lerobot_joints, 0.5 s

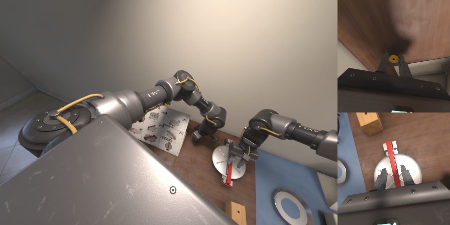R joints 85 8 -117 81 -73 18 148, 447 -125 116, -37 -9 -93, -25 97 1, 38. L joints 78 2 -121 77 -68 -12 -118, 504 120 38, 8 22 -97, -96 29 -1, 27. Torso joints 909. Base. Camera 111 48 748, 49 38 -78, 62 -79 0
{"right_j1.pos": 84.6, "right_j2.pos": 7.6, "right_j3.pos": -116.8, "right_j4.pos": 81.0, "right_j5.pos": -73.2, "right_j6.pos": 18.2, "right_j7.pos": 147.9, "right_grip.pos": 34, "left_j1.pos": 77.5, "left_j2.pos": 1.7, "left_j3.pos": -121.4, "left_j4.pos": 77.0, "left_j5.pos": -68.1, "left_j6.pos": -12.5, "left_j7.pos": -118.0, "left_grip.pos": 25, "t1.pos": 908.9, "forward.pos": 0.0, "left.pos": 0.0, "turn_left.pos": 0.0}

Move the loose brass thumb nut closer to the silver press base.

{"right_j1.pos": 84.5, "right_j2.pos": 7.5, "right_j3.pos": -116.9, "right_j4.pos": 80.8, "right_j5.pos": -73.1, "right_j6.pos": 18.2, "right_j7.pos": 147.8, "right_grip.pos": 34, "left_j1.pos": 74.5, "left_j2.pos": -1.5, "left_j3.pos": -119.8, "left_j4.pos": 92.5, "left_j5.pos": -72.0, "left_j6.pos": -18.4, "left_j7.pos": -96.2, "left_grip.pos": 1, "t1.pos": 909.6, "forward.pos": 0.1, "left.pos": 0.0, "turn_left.pos": 0.0}
